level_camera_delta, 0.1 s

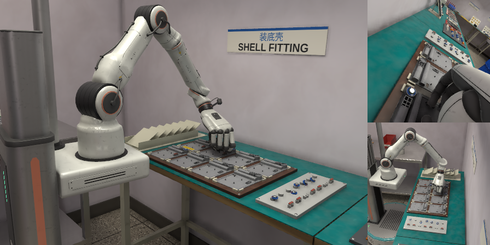R 171 453 1360, 3 100 0, 58 -2 -82, 7, tips 24 44 155, 27 83 150, 9 61 105, -14 57 93, -31 56 84. Base. Camera 456, 0 23 97, 100 -2 0

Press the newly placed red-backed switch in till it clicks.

R496504499500500503504t500499500i497507509m500500500r500500500l500500500 B500500500
